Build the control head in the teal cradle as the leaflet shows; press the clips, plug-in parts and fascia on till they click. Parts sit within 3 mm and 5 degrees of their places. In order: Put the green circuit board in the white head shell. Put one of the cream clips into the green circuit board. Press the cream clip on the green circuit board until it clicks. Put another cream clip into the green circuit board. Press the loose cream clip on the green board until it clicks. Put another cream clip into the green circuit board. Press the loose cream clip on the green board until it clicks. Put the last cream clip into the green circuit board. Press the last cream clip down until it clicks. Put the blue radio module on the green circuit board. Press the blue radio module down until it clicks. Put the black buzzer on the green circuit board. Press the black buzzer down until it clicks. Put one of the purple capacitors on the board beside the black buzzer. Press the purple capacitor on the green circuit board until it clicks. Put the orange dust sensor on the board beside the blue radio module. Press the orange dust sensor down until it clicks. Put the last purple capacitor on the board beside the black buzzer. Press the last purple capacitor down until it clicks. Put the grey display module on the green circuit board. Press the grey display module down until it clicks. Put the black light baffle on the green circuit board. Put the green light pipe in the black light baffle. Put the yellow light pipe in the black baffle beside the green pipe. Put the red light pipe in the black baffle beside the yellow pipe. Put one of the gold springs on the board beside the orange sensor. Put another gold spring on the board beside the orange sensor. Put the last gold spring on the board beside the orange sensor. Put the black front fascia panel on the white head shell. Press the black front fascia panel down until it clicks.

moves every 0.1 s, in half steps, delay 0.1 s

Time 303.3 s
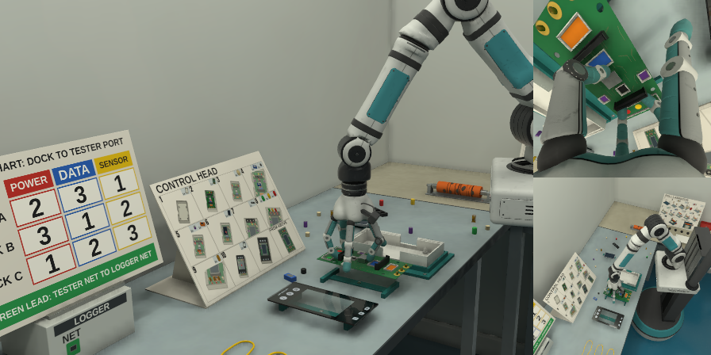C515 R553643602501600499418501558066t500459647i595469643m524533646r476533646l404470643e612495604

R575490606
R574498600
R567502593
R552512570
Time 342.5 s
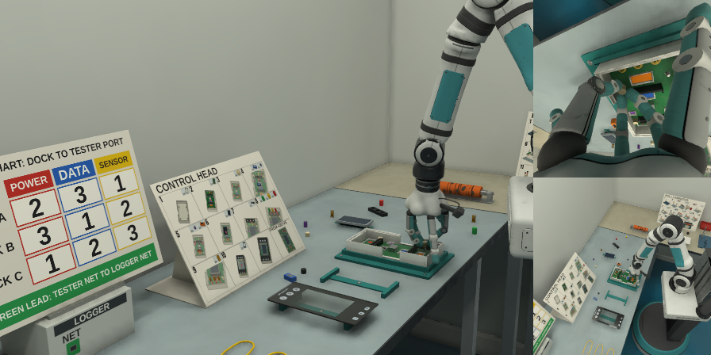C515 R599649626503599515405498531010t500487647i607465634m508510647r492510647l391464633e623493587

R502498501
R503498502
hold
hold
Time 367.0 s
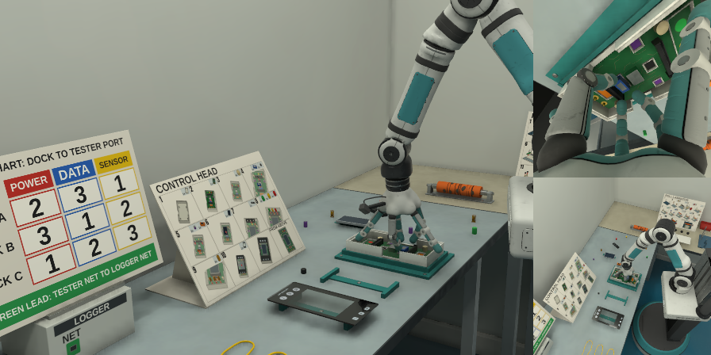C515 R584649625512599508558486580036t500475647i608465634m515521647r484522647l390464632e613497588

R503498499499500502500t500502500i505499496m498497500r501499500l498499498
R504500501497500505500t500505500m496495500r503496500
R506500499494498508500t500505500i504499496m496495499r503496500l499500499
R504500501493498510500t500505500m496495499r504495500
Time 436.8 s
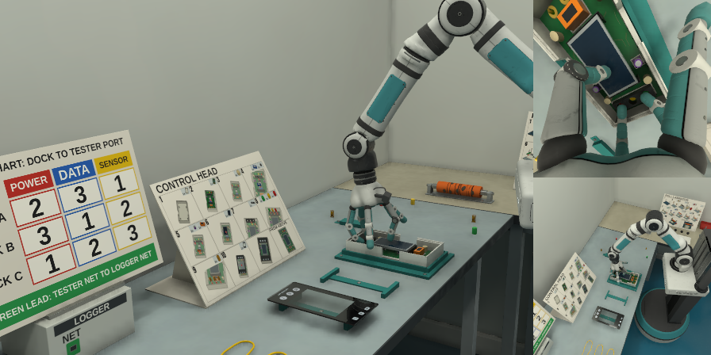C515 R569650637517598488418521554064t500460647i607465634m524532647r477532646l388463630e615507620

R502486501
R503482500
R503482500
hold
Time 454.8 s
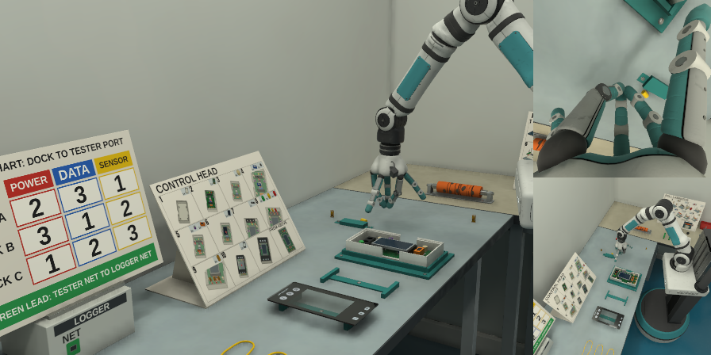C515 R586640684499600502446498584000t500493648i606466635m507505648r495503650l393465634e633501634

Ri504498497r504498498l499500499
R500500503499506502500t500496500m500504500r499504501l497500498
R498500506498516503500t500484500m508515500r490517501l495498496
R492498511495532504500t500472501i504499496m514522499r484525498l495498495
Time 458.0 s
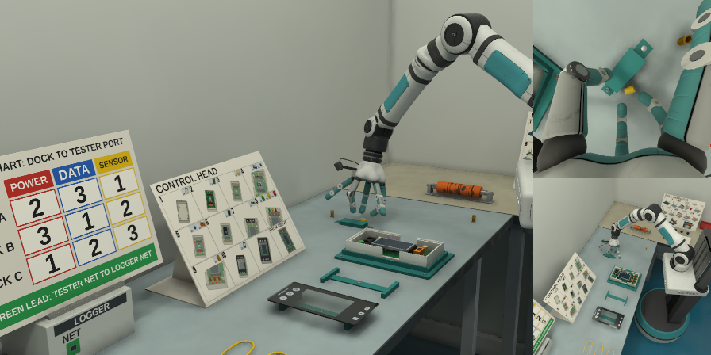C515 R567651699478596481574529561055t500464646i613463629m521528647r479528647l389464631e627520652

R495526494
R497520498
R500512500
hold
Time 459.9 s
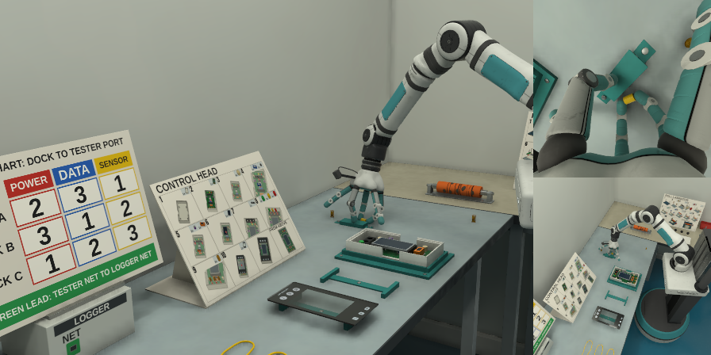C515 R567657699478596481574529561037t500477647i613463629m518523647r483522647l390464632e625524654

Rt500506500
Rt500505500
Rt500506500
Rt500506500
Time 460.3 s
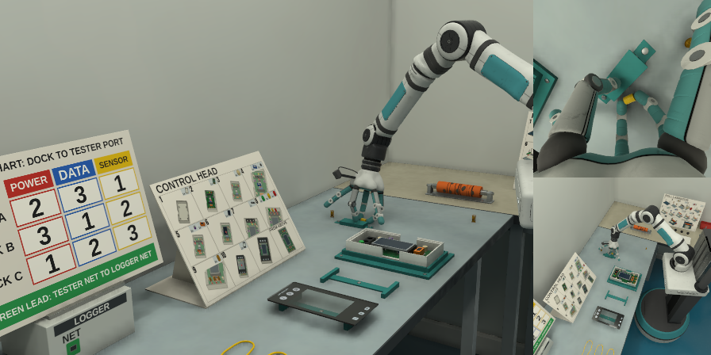C515 R567657699478596481574529561033t500484647i613463629m518523647r483523647l390464632e625524654

Rt500506500
Rt500507499
Rt500507499
Rt500508499
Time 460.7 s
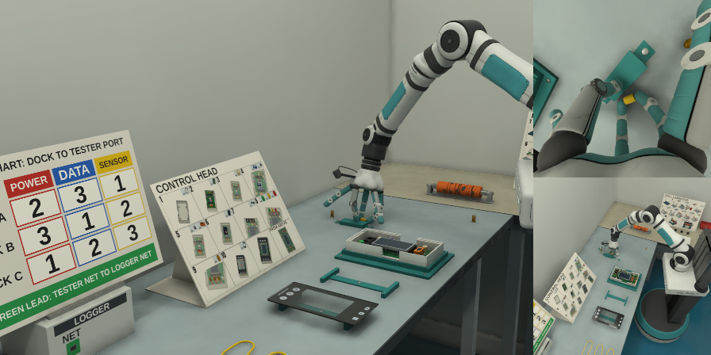C515 R567656699477596481574530561030t500489648i613463629m518523647r483523647l390464632e625524654

Rt500503498m499499499r502499499
R503504500t500504497i497501503m498498499r502498499l499500499
R503502500t500504497i496502504m497497499r503496499l501500500
R504496501500502500500i495502505r503497499l501500501
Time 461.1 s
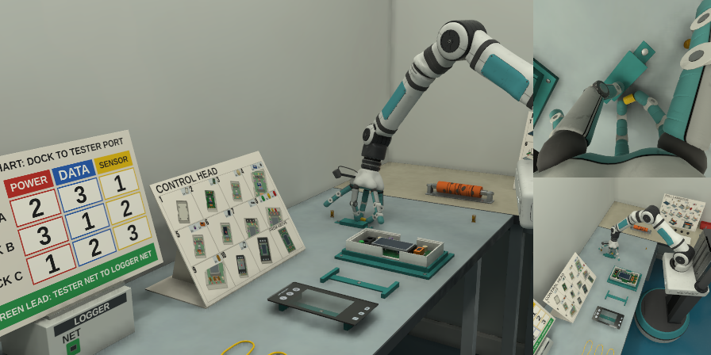C515 R567656699477596481574530561026t500493646i611464631m517522646r483521646l392465633e625524654

R510490502500506500500i494502505
R518484505500512500500i496501503l499500499
R528486509500518500500i499500501
R539492515500526500500i498500501
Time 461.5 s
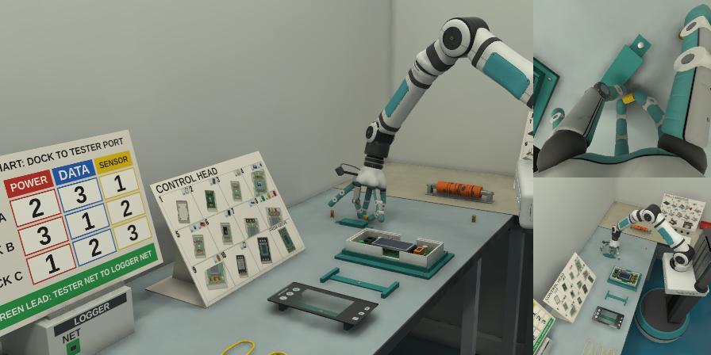C515 R571654700476596483579530554022t500495645i606466635m517521646r484520646l393465634e628521654

R543498518500530500500l502500501
R543502518501530498500i499500500l503501502
R536506515501526498500i499501500l504501503
R526510511500518500500
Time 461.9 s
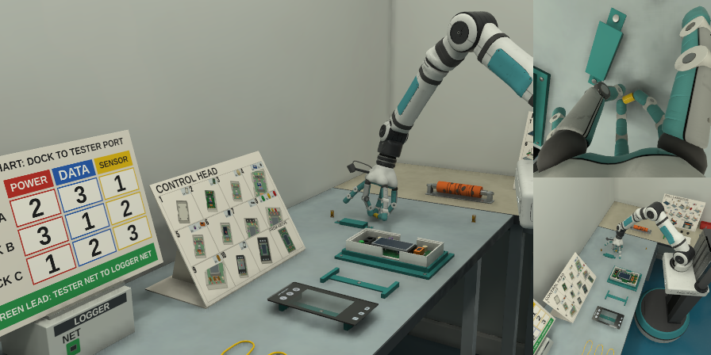C515 R579655705473596489589529536022t500495645i604466636m517521646r484520646l395466636e633518655

R517510504500510500500
R507506500
R503502500
hold
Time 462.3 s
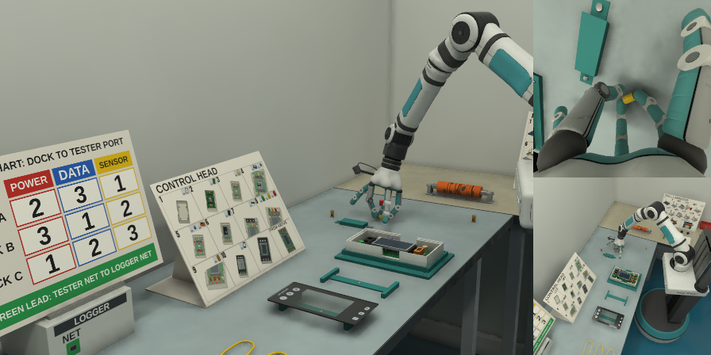C515 R581657705473596490590529532022t500495645i603467636m517521646r484520646l397466637e633519656

R501498498502500501500
hold
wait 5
Rt500496501i502499500m498500500r502500500l498499499
Rt500484502i504499498m500503500r499503500l495498496
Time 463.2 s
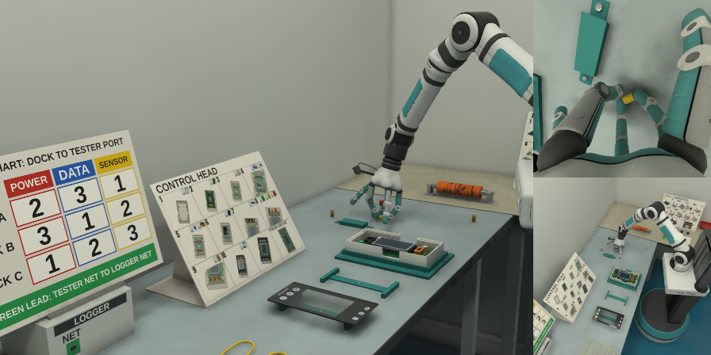C515 R581657705472596490590529532023t500495645i603467636m517521646r484520646l397466637e633519656

Rt500479501i507497494m502506500r497506500l492497493
Rt500480500m503506500r497506500l495499496
Rt500485500i508497493r498505500l493498493
Rt500491500l496499496
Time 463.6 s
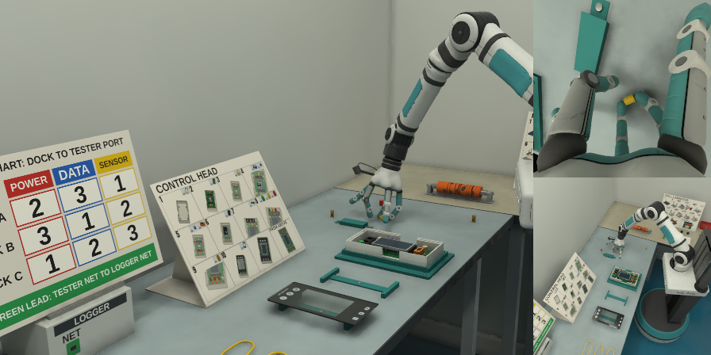C515 R581656705472596490590529532044t500473646i607465634m519526646r481525646l391465633e633519656

Rm501502500l497499497
Ri503499497m501502501r499502501
R500494497r499502501
R497484498m501502501
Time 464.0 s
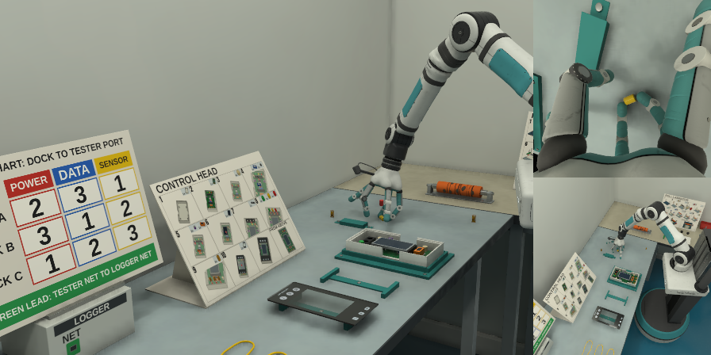C515 R581656705472596490590529532051t500467646i612463630m520527646r481527646l387463629e633518655

R498474499m500501500
R501466498m500499500r500499500
R501472498
hold
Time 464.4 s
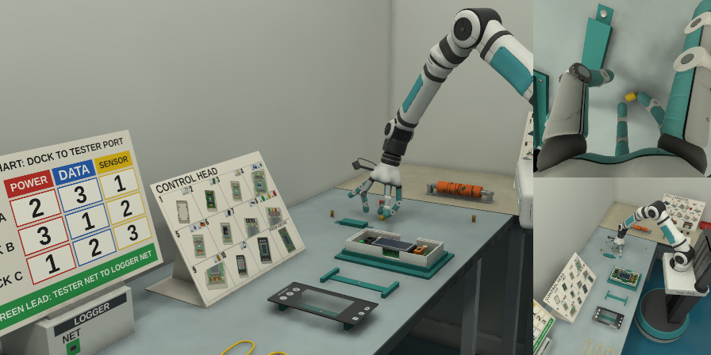C515 R581651705472596491590529532052t500467646i611464631m520528647r480528647l387463629e635515653

hold
hold
R501498498
R501498498500498500500t500502500m498498500r502498500
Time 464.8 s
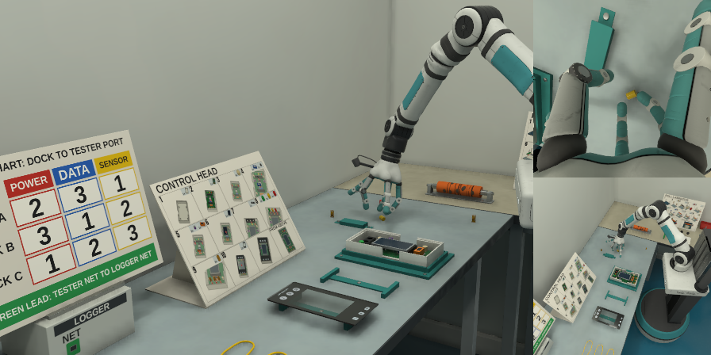C515 R581650705472596490590529532051t500467646i611464631m520527647r480527647l387463629e635515653

R503498500503490500500i501500499m498498499r502498499l501500501
R506498499507480497500t500500501m499499500r501499500l501500500
R508498499512462496500t500499500i502500498
R509498497516444494500t500502499i501500499m499498499r501498499l502501502
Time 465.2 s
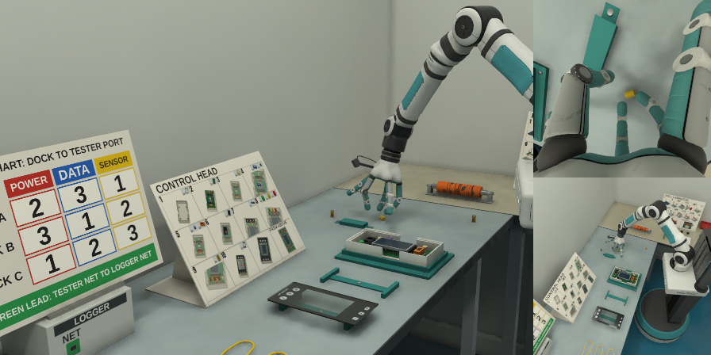C515 R582650705475596491584526548048t500467647i610464632m519526647r481526647l388464630e634515653

R511498495518434491500t500501500i502499497m499500500r500499500l499500499
R512498494518428491500t500503499i502499498m499498499r501498499l500500501
R513498495516426491500i501500499r501499500l503501503
R513498495512426489500i500500499
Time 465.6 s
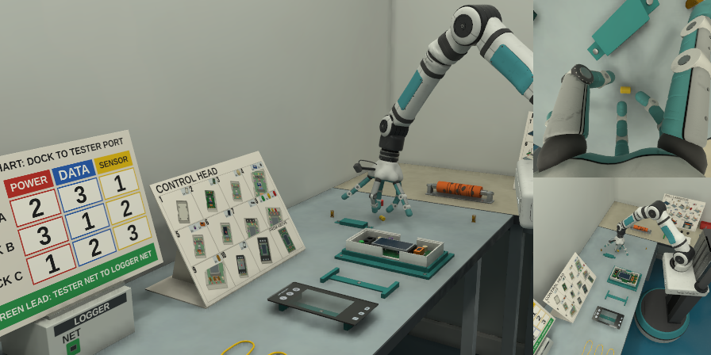C515 R584651705486599493548513587044t500470646i609464633m518524646r482524646l388464630e633514651

R512498496511424488500l504501504
R511498495510426490500i501500499l503501503
R511498495507436490500
R509498497504448491500l500500499
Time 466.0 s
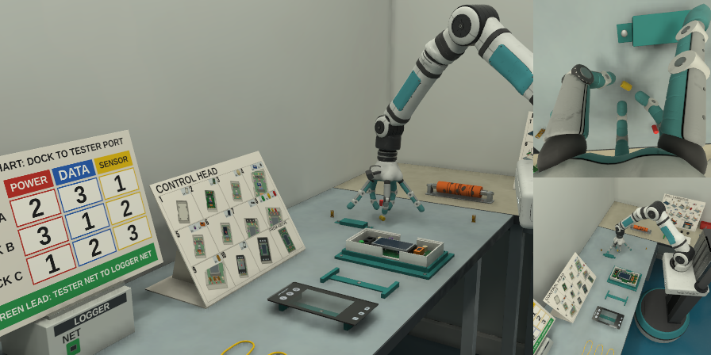C515 R587650704497600496496504600043t500471646i606466636m518524646r483524646l392465634e631514650

R507500497502464494500l499500499
R504498498501482496500
R501498498501494498500
hold
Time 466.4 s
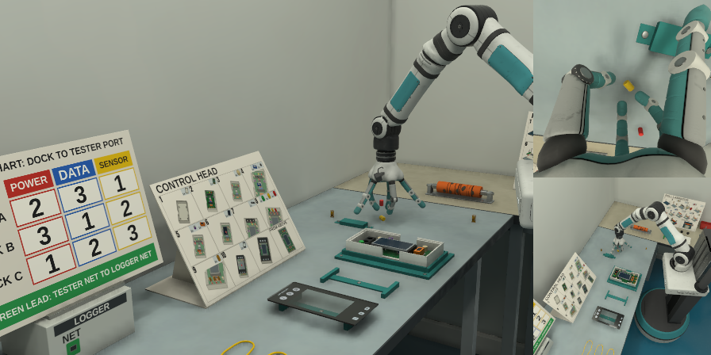C515 R588651704501600497478503598043t500471645i606466636m518524646r483524646l394466635e630515649

hold
R503500492500496500500
R503504485500494500500
R504510481500492500500
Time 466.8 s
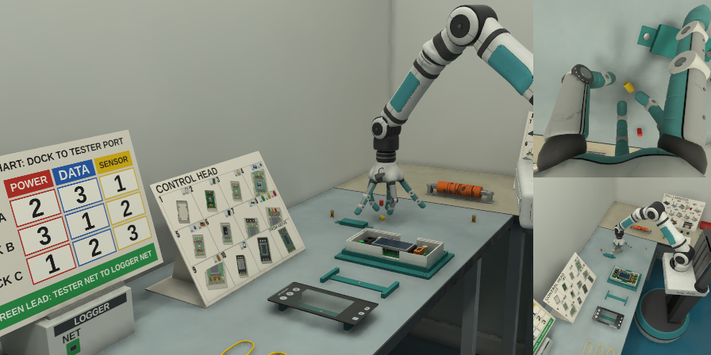C515 R588651702501600497476503597043t500471645i606466636m518524646r483524646l394466635e630514649

R505518482500492500500
R504524488500494500500
R500526493
R501520496
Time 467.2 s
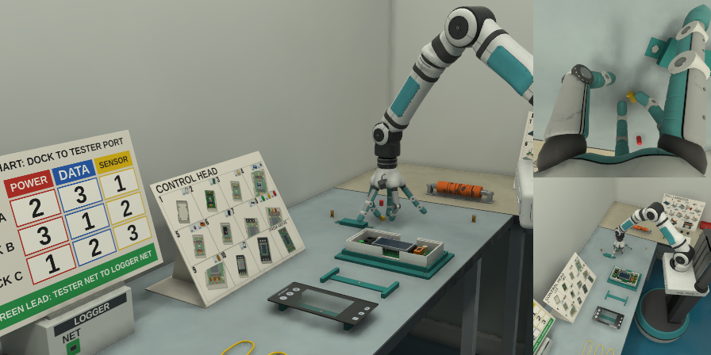C515 R588656700501600497472504596043t500471645i606466636m518524646r483524646l394466635e628516650

R501512498
hold
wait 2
R502498501t500501500i502499498m499499500l498499498
R500498503t500501501i507497493m499499501r501498501l493498494
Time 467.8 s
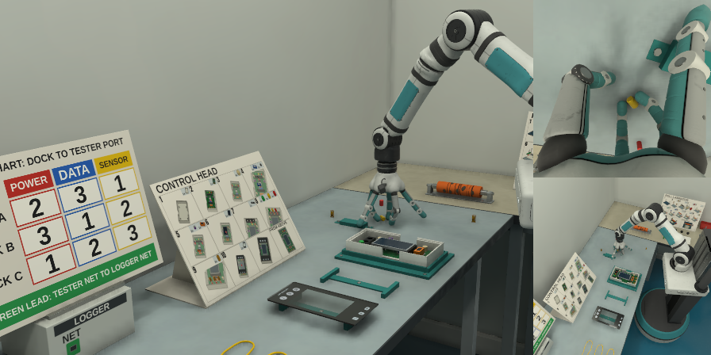C515 R588658700501600497472504596043t500471645i606466636m518524646r483524646l394466635e628517650

R500500503t500502501m498498501r502497501
R500500503t500503501m498497501r503497501
R500500503t500504500m497496500r504496500l497499497
Rt500505500m497496500r504496500
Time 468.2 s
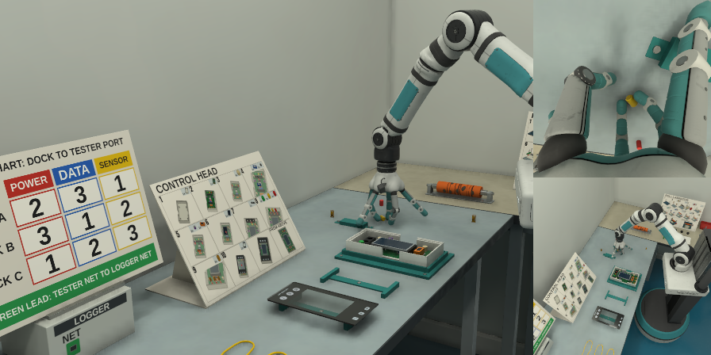C515 R588658701501600497472503596037t500473647i608465633m516521647r484520647l388464630e628518651

R500500500t500505500m496496500r504496500
Rt500505500m497496500r503496500
Rt500505500m500501500r500501500
Rt500505500r500501499
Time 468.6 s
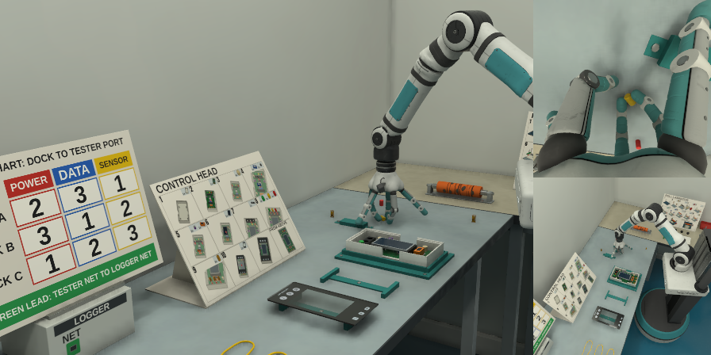C515 R588658701501600497472503596026t500480647i608465633m514517647r487516647l387464629e628518651

Rt500505500
Rt500505500
Rt500505500m500501500
Rt500505500
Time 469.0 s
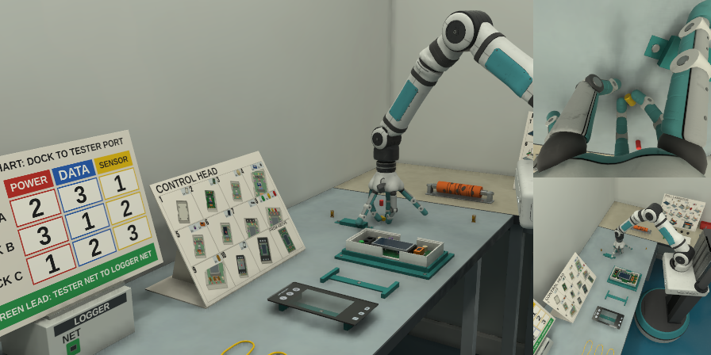C515 R588658701501600497472503596024t500486647i608465633m514518646r486517646l387464629e628518651

Rt500505500r501501500
Rt500505500
Rt500505500
hold
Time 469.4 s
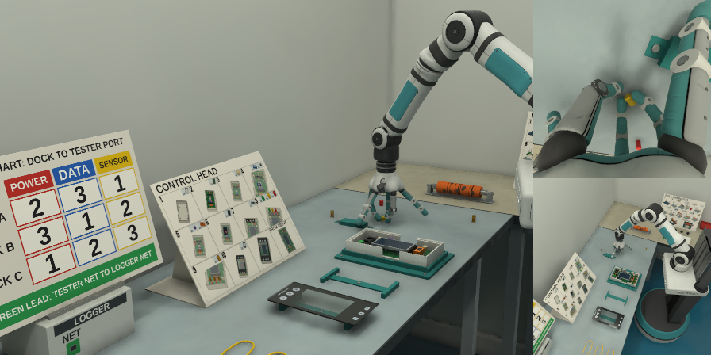C515 R588658701501600497472503596020t500492647i608465633m514519646r486517646l387464629e628518651

Rt500501498i503499497m498499499r502499499l502500502
Ri502500499l505501504
Rt500501499i501500499m497498499r503497499
Ri500500499
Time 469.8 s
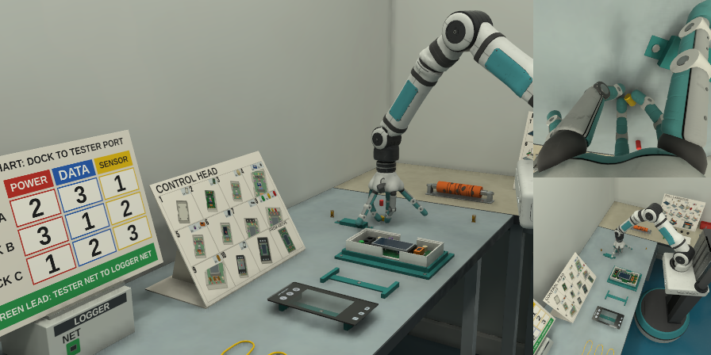C515 R588658701501600497472503596018t500494645i609465633m514518646r487517646l390464632e628518651

Ri499500501l504502503
Ri496501503
Rl503501503
Ri498501502
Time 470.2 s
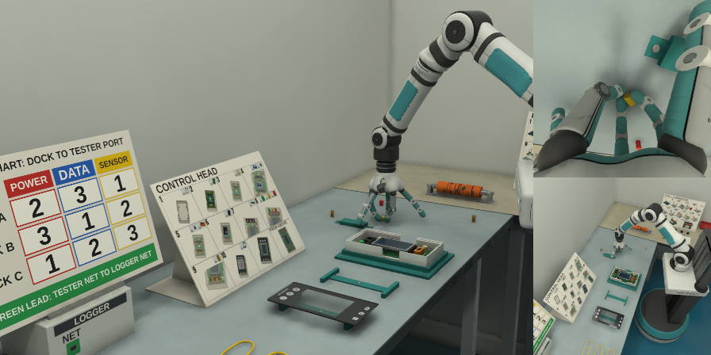C515 R588658701501600497472504596015t500495645i607465635m514517646r487515646l395466635e628518651

Ri498501501
Rl501500500
Ri499500500l499500499
Ri500499500l499500499
Ri500500501l501500500
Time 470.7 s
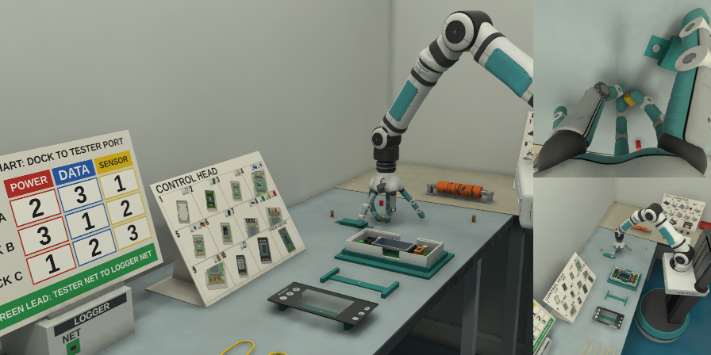C515 R588658701501600497472504596015t500495645i604466636m514517646r487515646l395466636e628518651

Ri500500501l501500501
hold
Ri503499498
hold
Rl499500499
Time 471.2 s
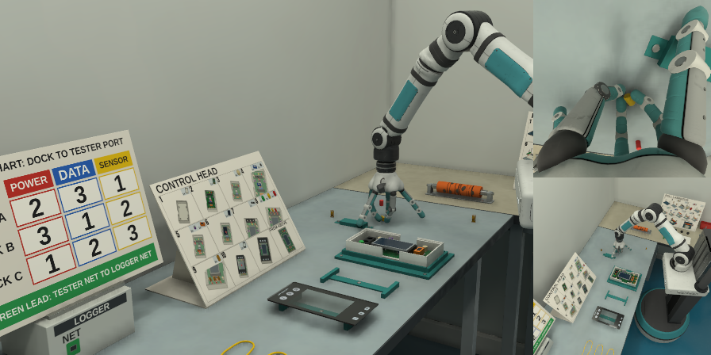C515 R588658701501600497472504596015t500495645i605466636m514517646r487515646l396466636e628518651

hold
Rl499500499
Rl501500500
Rl501500501
hold
hold
hold
Rl499500499
hold
Rl499500499
Rl501500500
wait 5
R503490500499506504500
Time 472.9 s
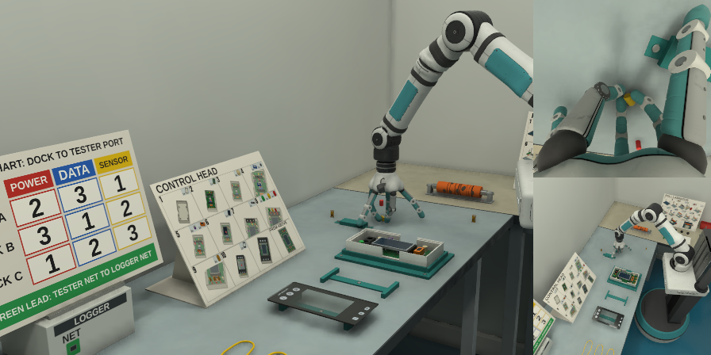C515 R588658701501600497472504596015t500495645i605465636m514517646r487515646l397466636e628518651

R504478501496512509500
R503466502490524518500
R503462502487536525500
R505474503482542529500
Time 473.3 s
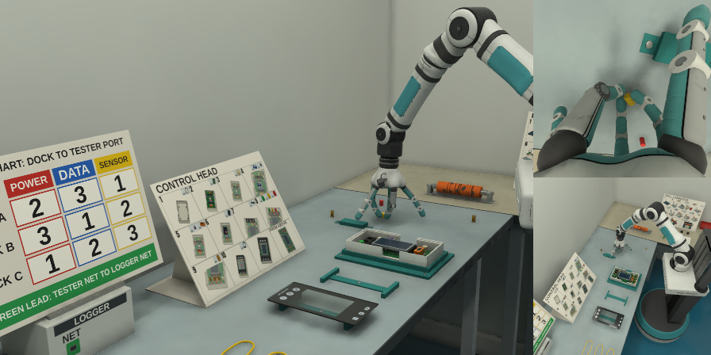C515 R588653701491599492485506599015t500495645i605465636m514517646r487515646l397466636e633514651

R505488503477546530500
R505498503474546531500
R506500502471544531500
R506500502468544529500
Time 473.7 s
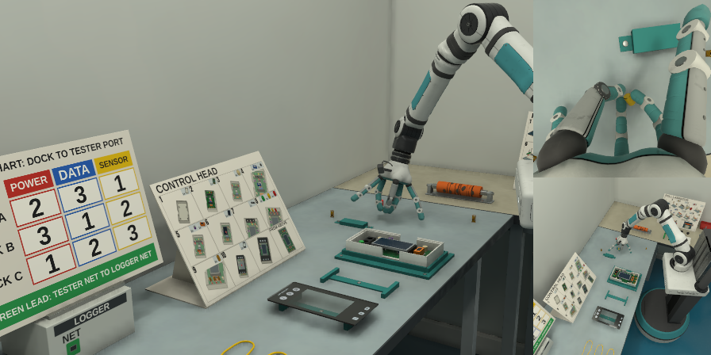C515 R588651702465592483516523596015t500495645i605465636m514517646r487515646l397466636e641515656

R505500503463542528500
R505500503460540526500
R505502503458538525500
R503502502456536525500
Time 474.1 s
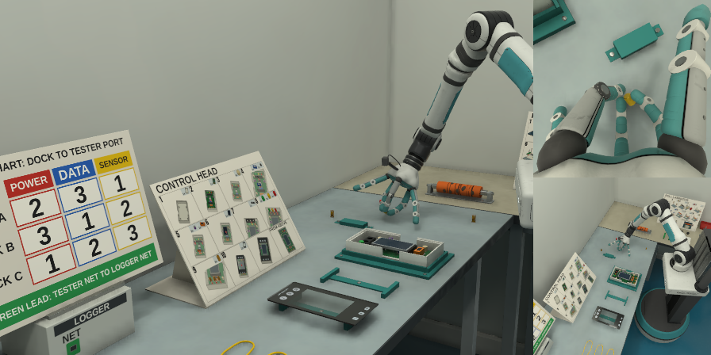C515 R588651703441577474536554576015t500495645i605465636m514517646r487515646l397466636e646521664

R504500501454534524500
R504500501452530523500
R504502501451526522500
R503502500455522520500
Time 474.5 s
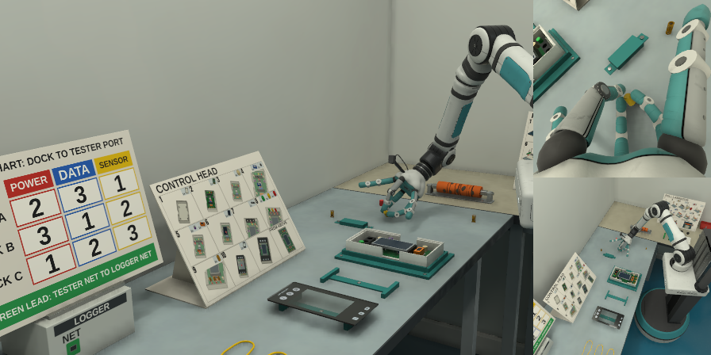C515 R588651703423554467539582542015t500495645i605465636m514517646r487515646l397466636e651532672

R503500500461518517500
R503500500473512511500
R501500498485506507500
R500504497
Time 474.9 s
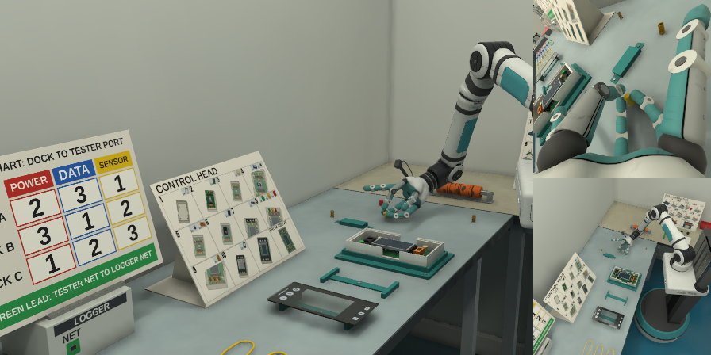C515 R588651704414537465534593515015t500495645i605465636m514517646r487515646l397466636e653540676

R502510497
R502508497500500500500
R501504498
hold
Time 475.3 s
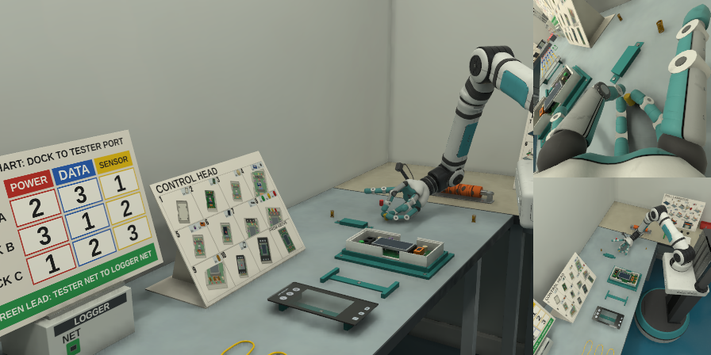C515 R588653704413536465533593513015t500495645i605465636m514517646r487515646l397466636e653542676

hold
hold
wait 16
Rt500499500i503499498m498499500r502500500
Rt500492501i504499497m500502500r500503500l497499498
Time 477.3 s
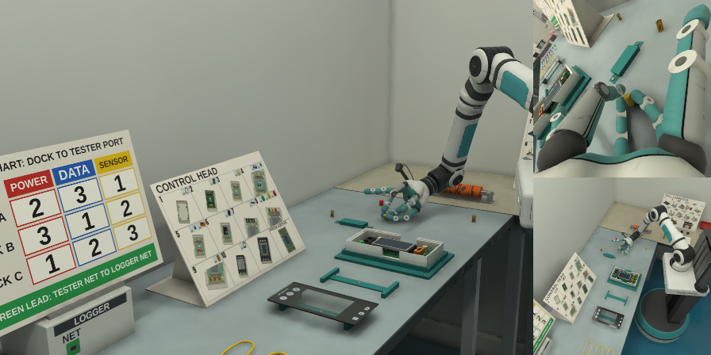C515 R588653704413536465533593514015t500495645i606465635m514517646r487515646l397466636e653542676

Rt500481502i504499496m503505500r497507500l494498496
Rt500477501i505499495m504507500r496509500l493498494
Rt500482500m504507500r496508500l493498494
Rt500491500i504499497m503507501r497506501l496499496
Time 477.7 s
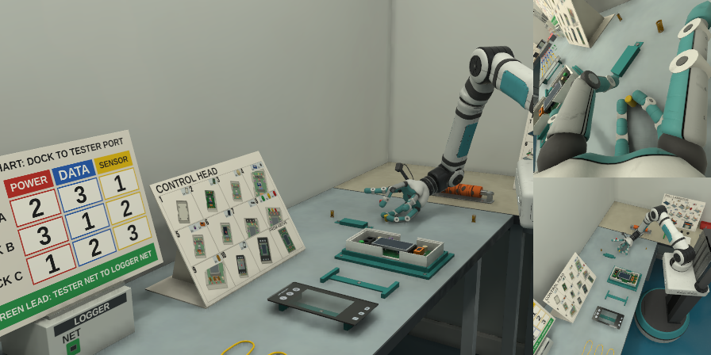C515 R588652704413536465533593514038t500473647i608465634m517521646r484521646l390464631e653541676

Rm503506501r497505501
Ri504499496r497505501
Ri503499497m502506501r497505501
Rr498506501
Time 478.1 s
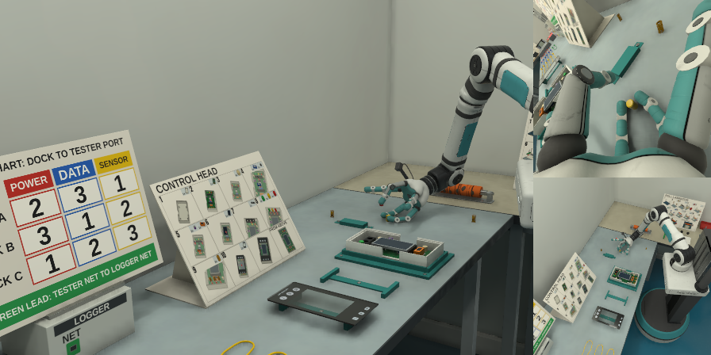C515 R588652704413536465533593514043t500470647i611464630m518523646r482523646l388463629e653541676

R504502498m502506502
hold
Rm502506502r498506502
R501502498m501506502r498506502
Rr498507502
hold
R502502497m501506501
hold
R502500497r499506501
R501498498
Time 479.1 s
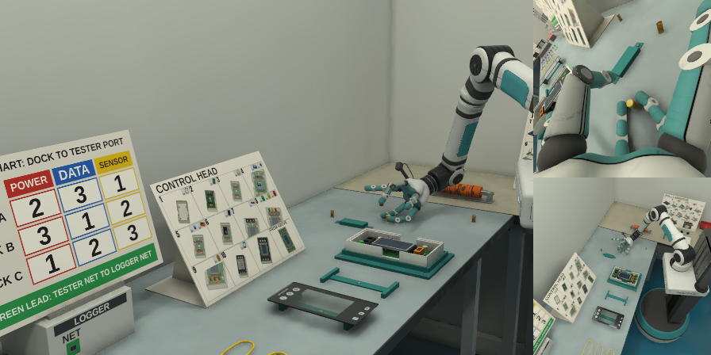C515 R588652704413536465533593514045t500470647i613464629m518525647r482524647l388463629e653541676

R501494498r499506501
R502488497
R502480497m500502500r500503501
R501470498m499497500r501497500
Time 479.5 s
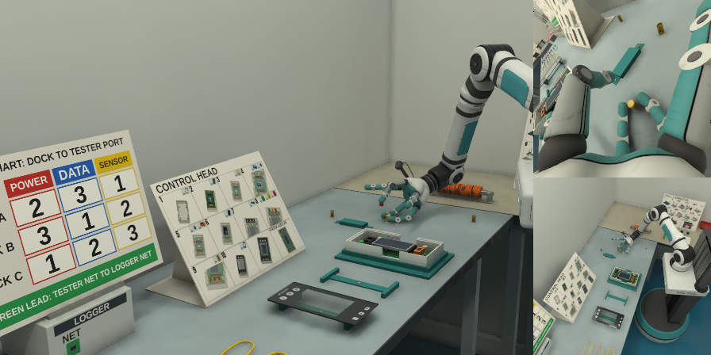C515 R588650704413536465533593514051t500470647i613464629m519529648r481530648l388463629e654539675

R501470498m499496499r501495499
R501482498m499496499
hold
hold
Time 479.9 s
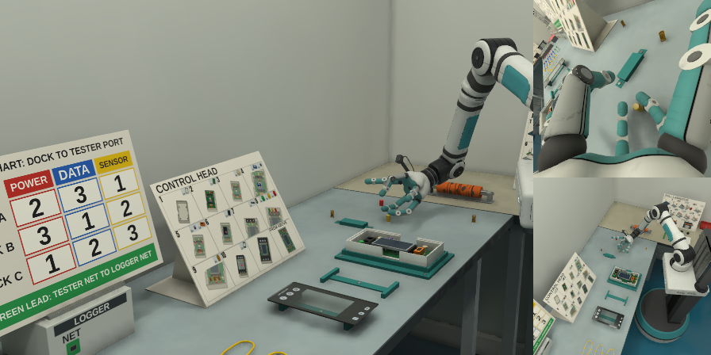C515 R588646704413536465533593514046t500469647i613464629m518526647r482526647l388463629e654536674

R501498498507498497500t500501500m500499500r500499500
R503498500515494496500t500505500m498496500r503496500
R503496500528490491500t500506500m497495500r503495500
R502496497540484484500t500506500r503495500
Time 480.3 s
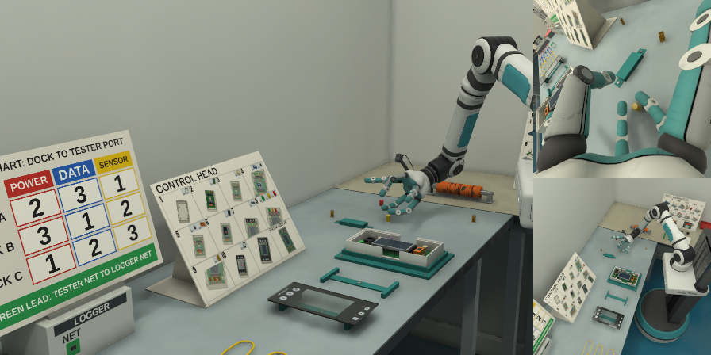C515 R589646704415541466535591522041t500472647i613464629m517524647r483524647l388463629e653533673

R501494498549478483500t500501499m499499499r501499499
R501494498551474479500t500503499i498500502m498498499r502498499l501500501
R501494498550470477500t500501500i500499500m499499500r501499500l499500500
R502494497549466475500t500501500i499500500m500499500r501499500l500500501
